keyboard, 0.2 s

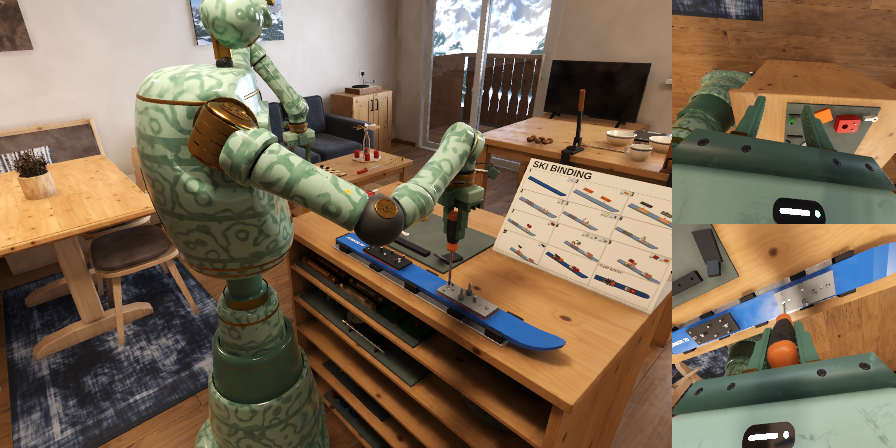R 259 448 853, 1 100 0, 50 0 -86, 29. L -153 469 1503, 0 100 0, 88 0 47, 50. Base. Camera 653, -2 44 90, 100 4 0

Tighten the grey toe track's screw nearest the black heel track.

R> f1 q12 x8
